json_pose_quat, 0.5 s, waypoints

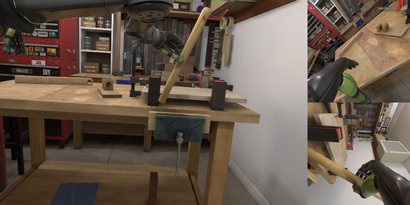R 416 -674 1122, 4 -86 -52, 96 -11 26, 24, tips 16 28 124, 21 67 125, 4 68 125, -13 67 122, -27 65 110. L 492 -9 1110, 0 0 -100, -100 0 0, 96, tips 15 12 123, 21 -106 124, 4 -106 125, -13 -107 122, -28 -104 102. Camera -415 -537 1114, 98 -5 -20, -4 -100 6
{"right": {"position": [0.416, -0.674, 1.122], "rotation": [0.403, 0.690, 0.531, -0.281], "gripper": 0.024, "thumb": [0.016, 0.028, 0.124], "index": [0.021, 0.067, 0.125], "middle": [0.004, 0.068, 0.125], "ring": [-0.013, 0.067, 0.122], "little": [-0.027, 0.065, 0.110]}, "left": {"position": [0.492, -0.009, 1.110], "rotation": [0.000, 0.707, -0.707, -0.001], "gripper": 0.096, "thumb": [0.015, 0.012, 0.123], "index": [0.021, -0.106, 0.124], "middle": [0.004, -0.106, 0.125], "ring": [-0.013, -0.107, 0.122], "little": [-0.028, -0.104, 0.102]}}

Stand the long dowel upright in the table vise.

{"right": {"position": [0.440, -0.686, 1.123], "rotation": [0.503, 0.574, 0.520, -0.384], "gripper": 0.009, "thumb": [0.014, 0.050, 0.116], "index": [0.021, 0.056, 0.122], "middle": [0.004, 0.063, 0.123], "ring": [-0.012, 0.064, 0.121], "little": [-0.027, 0.065, 0.109]}, "left": {"position": [0.492, -0.008, 1.110], "rotation": [0.000, 0.707, -0.707, 0.000]}}
